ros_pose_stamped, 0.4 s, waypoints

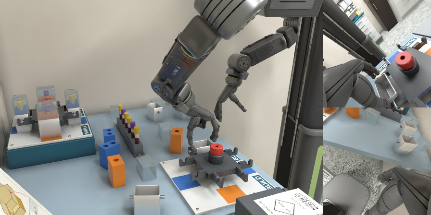R 119 -128 838, -39 22 -90, 92 1 -39, 81, tips 13 -10 103, 18 89 104, 3 90 105, -11 90 102, -24 88 86. L 277 199 898, 0 0 -100, 94 35 0, 57, tips 13 -6 104, 20 -75 105, 5 -75 105, -9 -35 47, -18 -35 42. Base. Camera 383 956 1287, 1 -93 -36, -100 -1 0
right_pose: {position: {x: 0.1191, y: -0.1281, z: 0.8378}, orientation: {x: -0.701, y: -0.675, z: 0.065, w: 0.219}}
right_gripper: {position: 0.0806}
right_thumb: {thumb_x: 0.0126, thumb_y: -0.0104, thumb_z: 0.1033}
right_index: {index_x: 0.0177, index_y: 0.0890, index_z: 0.1043}
right_middle: {middle_x: 0.0033, middle_y: 0.0896, middle_z: 0.1053}
right_ring: {ring_x: -0.0105, ring_y: 0.0899, ring_z: 0.1022}
right_little: {little_x: -0.0236, little_y: 0.0879, little_z: 0.0857}
left_pose: {position: {x: 0.2766, y: 0.1986, z: 0.8977}, orientation: {x: -0.569, y: -0.822, z: 0.000, w: 0.001}}
left_gripper: {position: 0.0570}
left_thumb: {thumb_x: 0.0126, thumb_y: -0.0057, thumb_z: 0.1045}
left_index: {index_x: 0.0197, index_y: -0.0754, index_z: 0.1052}
left_middle: {middle_x: 0.0052, middle_y: -0.0753, middle_z: 0.1051}
left_ring: {ring_x: -0.0086, ring_y: -0.0346, ring_z: 0.0469}
left_little: {little_x: -0.0184, little_y: -0.0352, little_z: 0.0423}
base: {forward: 0.0000, left: 0.0000, turn_left: 0.000}

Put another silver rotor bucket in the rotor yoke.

right_pose: {position: {x: 0.1193, y: -0.1286, z: 0.8376}, orientation: {x: -0.701, y: -0.675, z: 0.064, w: 0.219}}
right_thumb: {thumb_x: 0.0125, thumb_y: -0.0103, thumb_z: 0.1033}
left_pose: {position: {x: 0.2896, y: 0.0691, z: 0.9202}, orientation: {x: -0.536, y: -0.844, z: 0.002, w: 0.000}}
left_gripper: {position: 0.0731}
left_thumb: {thumb_x: 0.0126, thumb_y: 0.0039, thumb_z: 0.1045}
left_index: {index_x: 0.0198, index_y: -0.0823, index_z: 0.1053}
left_middle: {middle_x: 0.0052, middle_y: -0.0816, middle_z: 0.1052}
left_ring: {ring_x: -0.0085, ring_y: -0.0333, ring_z: 0.0534}
left_little: {little_x: -0.0179, little_y: -0.0329, little_z: 0.0477}
